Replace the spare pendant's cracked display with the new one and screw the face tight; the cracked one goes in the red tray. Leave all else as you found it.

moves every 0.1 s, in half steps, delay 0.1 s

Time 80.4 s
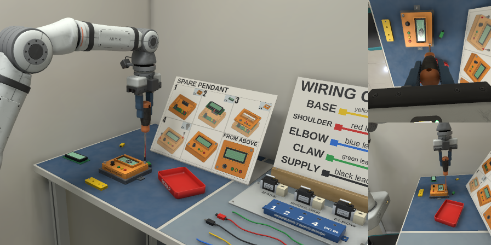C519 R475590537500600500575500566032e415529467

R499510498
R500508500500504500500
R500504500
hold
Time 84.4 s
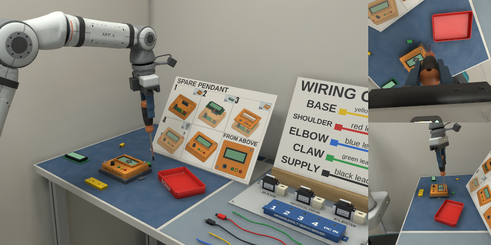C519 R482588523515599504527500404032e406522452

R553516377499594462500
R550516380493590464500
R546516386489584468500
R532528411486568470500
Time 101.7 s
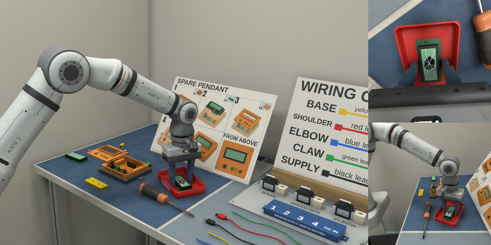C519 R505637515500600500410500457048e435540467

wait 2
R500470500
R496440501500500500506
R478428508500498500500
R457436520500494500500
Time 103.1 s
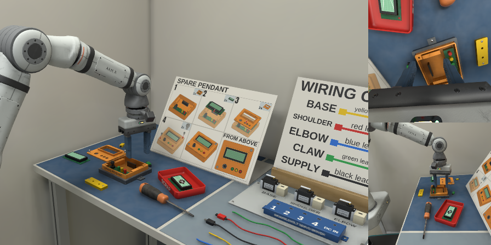C519 R463622536500600500421500438054e410528467

R387500555500482500500
R386500557500482500500
R384500555501482502500
R386500554501482502500
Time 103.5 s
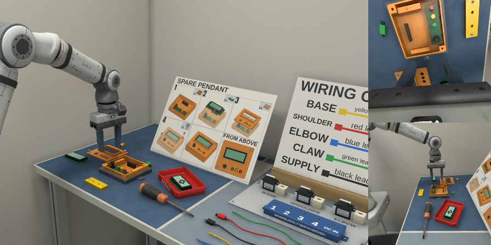C519 R439622548501600500431500428054e401527471

R390500553500482503500
R401500549500484503500
R424500537501488502500
R450500524500492500500
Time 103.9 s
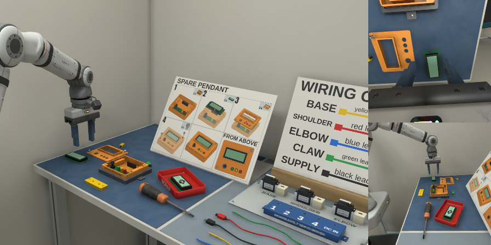C519 R416622559500600500440500420054e394529476

R476500512
hold
R500500500501500502500
hold
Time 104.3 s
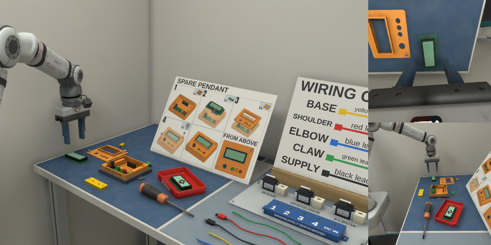C519 R412622561500600500442500419054e393529477

R500504500
R500522500
R501542502
R500556503
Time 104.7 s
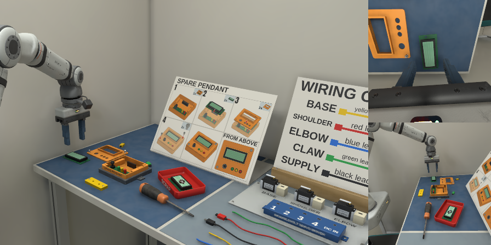C519 R412626561500600500442500418054e393530479

R500558503
R500548500
R500532500
R500514500
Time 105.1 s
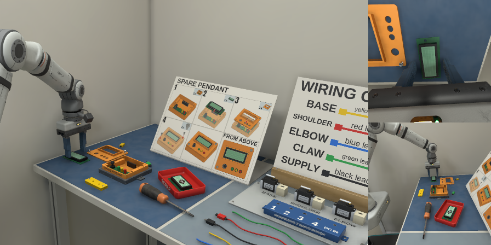C519 R412637562500600500442500418054e394533483

hold
hold
R500500500500500500460
R500500500500500500460
R500500500500500500460
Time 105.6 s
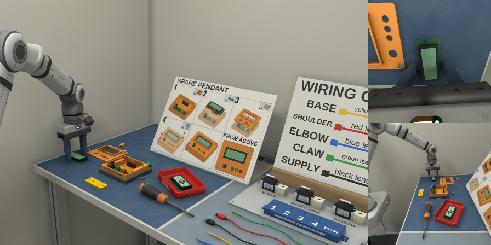C519 R412638562500600500442500418053e394533483

R500498500500500500460
R500498500500500500460
R500500500500500500464
hold
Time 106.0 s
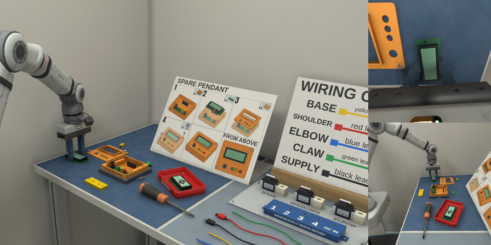C519 R412638562500600500442500418035e394533483

hold
R500480500
R500458500
R500444497
R500440500
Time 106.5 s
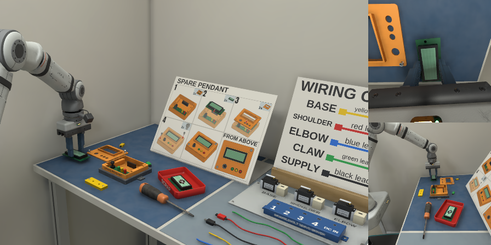C519 R412632562500600500442500418035e394531480

R500450500
R500466500
R500484500
hold
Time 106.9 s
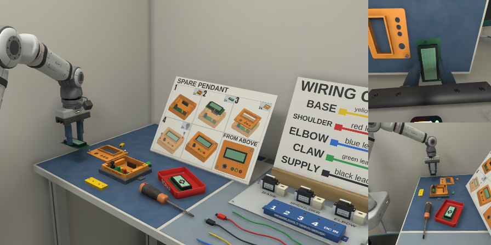C519 R412623562500600500442500418035e393529478

hold
hold
R528498487
R558498472500502500500
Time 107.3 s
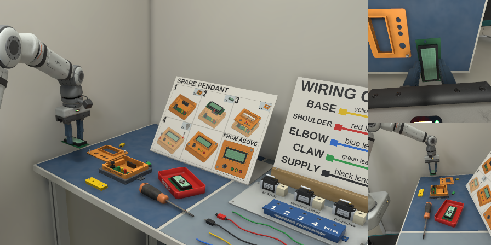C519 R414623561500600500442500418035e394529477

R586498459500504500500
R604500452500506500500
R611500449500506500500
R613500447499504498500
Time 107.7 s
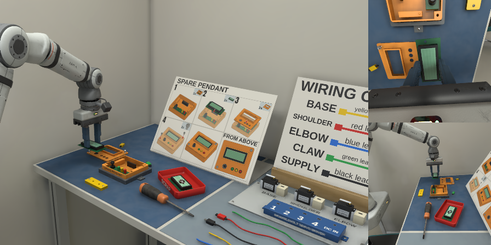C519 R435623551499600500439499421035e401528472

R607498450500504497500
R602500454500506497500
R584506461
R562512471500502500500
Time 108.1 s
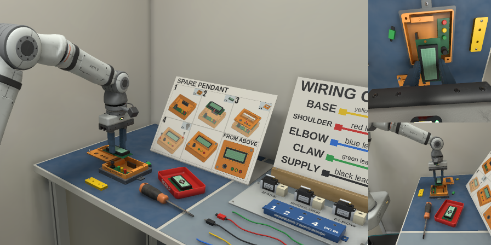C519 R456623541500600500437500423035e409528469

R534524485500502500500
R513532494
R502524499
hold
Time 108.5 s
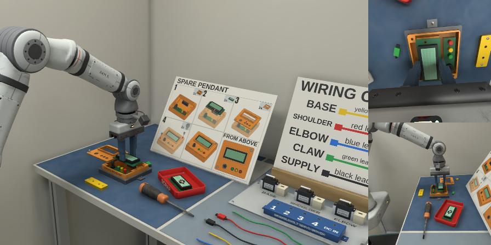C519 R461629539500600500436500423035e412530470

hold
hold
R500506500
R500514500
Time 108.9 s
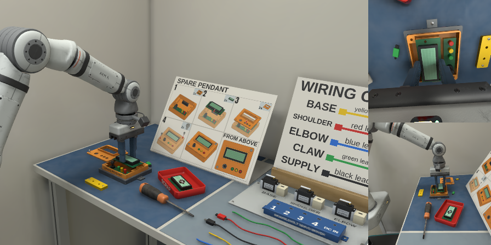C519 R461629539500600500436500423035e412530471

R500516500
R500512500
R499506498
hold
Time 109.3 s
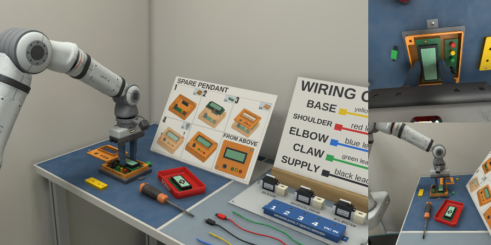C519 R461632539500600500436500423035e413530471

hold
R500502500500500500512
hold
hold
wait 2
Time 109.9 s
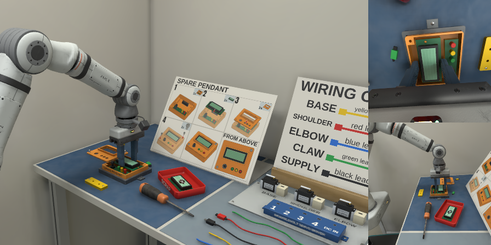C519 R461632539500600500436500423047e413531471

hold
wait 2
R498476501
R497454505500500500505
R487448519
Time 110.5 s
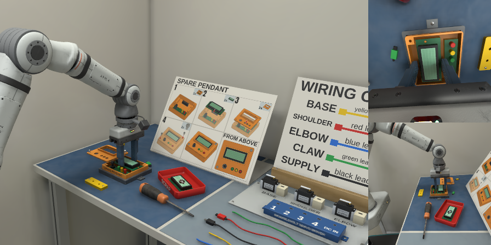C519 R460629539500600500436500423047e411530470

R477462538
R463480562
R455494580
R446500592
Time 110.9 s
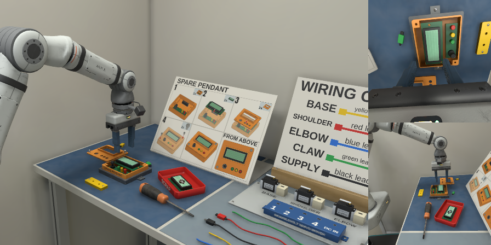C519 R454622549500600500436500423052e409532476

R445502596
R446502592
R450502584
R462500563
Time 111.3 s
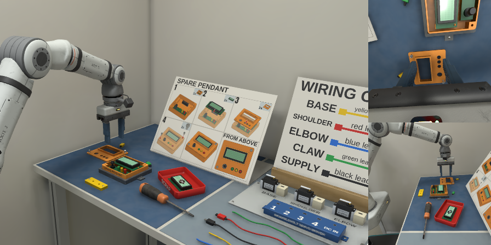C519 R443622569500600500436500423052e407539489

R477500541
R490500519
hold
hold
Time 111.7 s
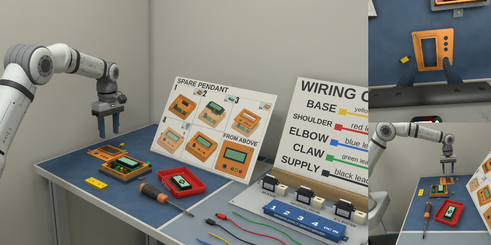C519 R439622577500600500436500423052e406542492

hold
R500520500
R500544500
R500560500
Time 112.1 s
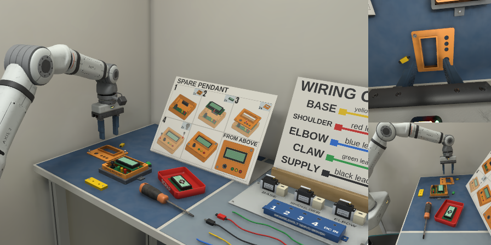C519 R439627577500600500436500423052e407543493

R500558500
R500546500
R500532500
R499516498
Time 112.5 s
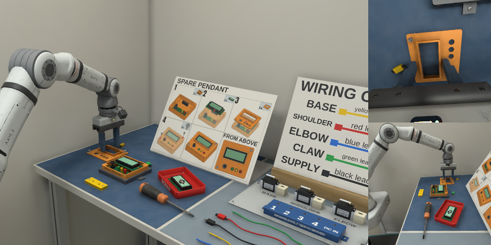C519 R439637577500600500436500423052e408546496

hold
R500498500
R500498500500500500460
R500498500500500500460
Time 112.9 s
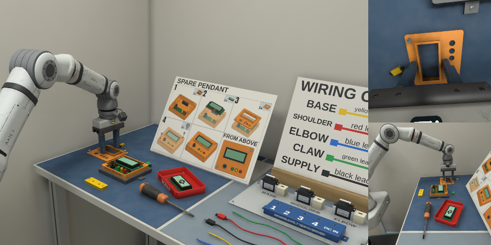C519 R439638577500600500436500423050e408546496

R500498500500500500460
R500500500500500500490
R500500500500500500490
R500498500500500500490
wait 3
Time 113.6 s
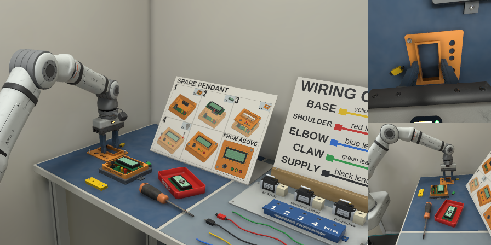C519 R439638577500600500436500423044e408546496

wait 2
R500480500
R500458500
R499440498
R499436498
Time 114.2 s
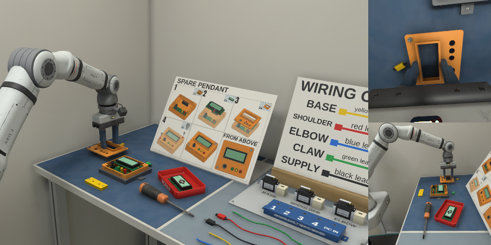C519 R439630577500600500436500423044e407544494

R500444500
R500460500
R500480500
hold
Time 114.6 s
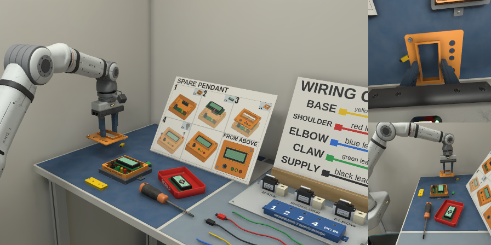C519 R439621577500600500436500423044e406542492

hold
hold
R515498474
R530498446
R545494420
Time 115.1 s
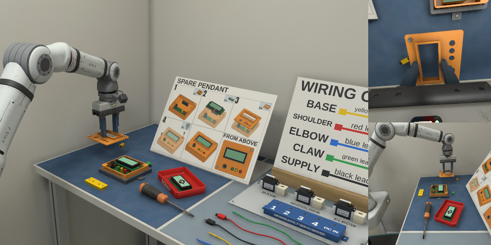C519 R442621572500600500436500423044e407539488

R554494405
R559494399
R559494399
R550496411
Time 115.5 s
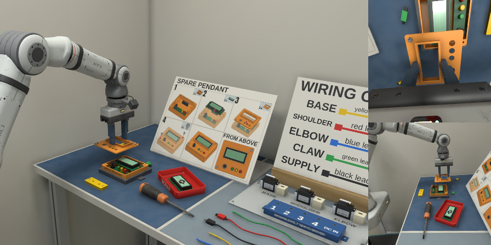C519 R454620551500600501436500423044e409531475

R540498430
R527508454
R515518474
R507514489
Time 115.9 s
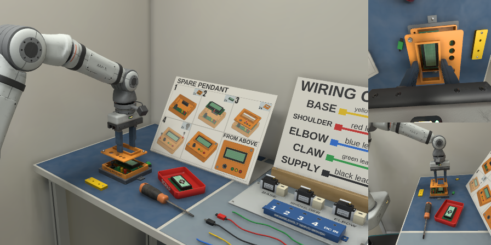C519 R460622540500600500436500423044e410529469

hold
hold
hold
R500516500
R500530500
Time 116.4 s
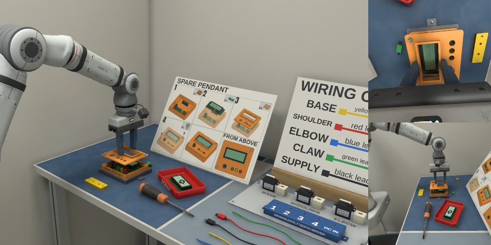C519 R460623539500600500436500423044e411529469

R498532501
R497524500
R499520498
R502518499
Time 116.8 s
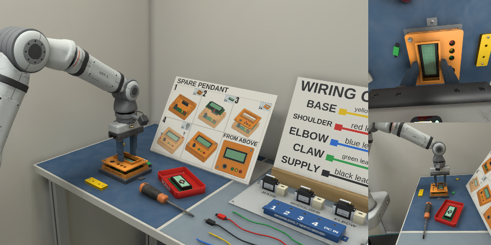C519 R460629539500600500436500423044e412530471

R501510502
R500502500
R500502500
hold
R500502500500500500510
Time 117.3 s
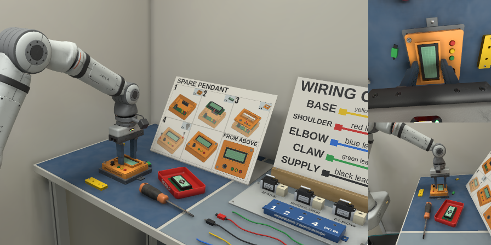C519 R460631539500600500436500423044e412530471

R500502500500500500508
hold
hold
hold
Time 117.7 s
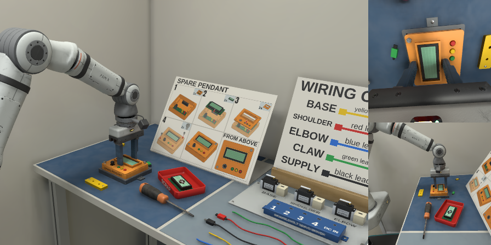C519 R460631539500600500436500423052e412530471

hold
R500476500
R502452496499500498504
R509440479494500492500
R521446459487500485500
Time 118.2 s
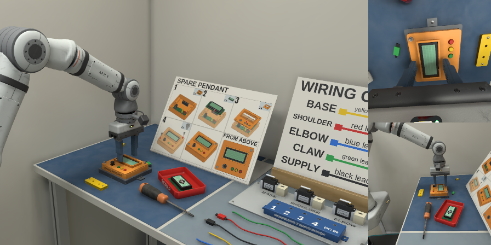C519 R460625539501600499436500423052e410528468

R533458436479502475500
R543470414473502468500
R551474402468502462500
R555472397465502459500
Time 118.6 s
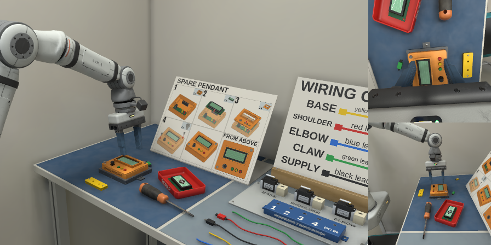C519 R468616523520596483435500424056e406525462

R550470401467502460500
R545472410469502466500
R534480432475502474500
R522488455483502483500
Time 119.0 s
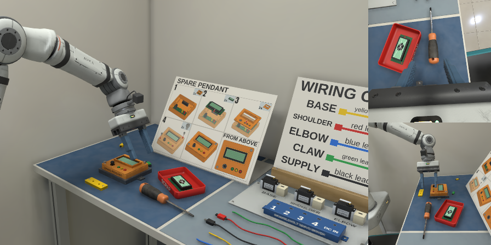C519 R478610503543582462434500425056e403522457

R512492477491500489500
hold
R500500500
hold
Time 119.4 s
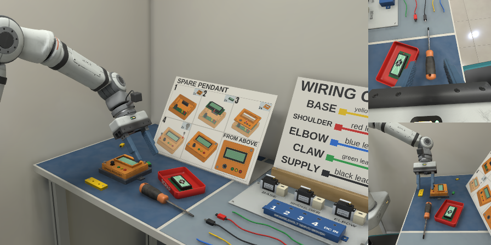C519 R480609499549576458434500425056e403522457

R500506500
R503528497
R509554495
R512576493498502501500
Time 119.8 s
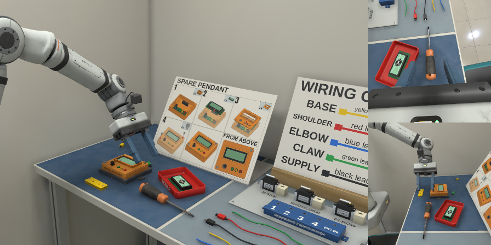C519 R481613499548576458434500425056e405523459

R510584494
R509584495
R507572496
R505554496
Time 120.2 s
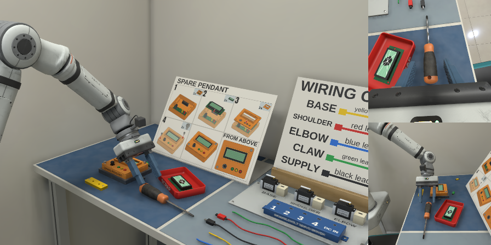C519 R483631498548576457433499426056e411528466

R502534499
R499516498
hold
R500500500
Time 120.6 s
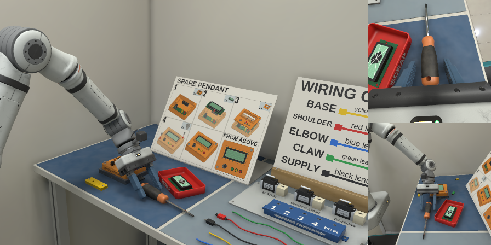C519 R483637497548576457433499425056e413529468

R500500500500500500460
R500500500500500500460
R500498500500500500460
hold
R500500500500500500460
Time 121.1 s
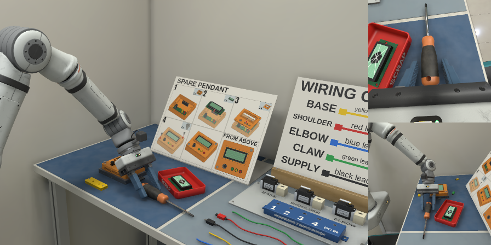C519 R483637497548577457433499425038e413529468

R500500500500500500462
hold
hold
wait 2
R506470500512504511500
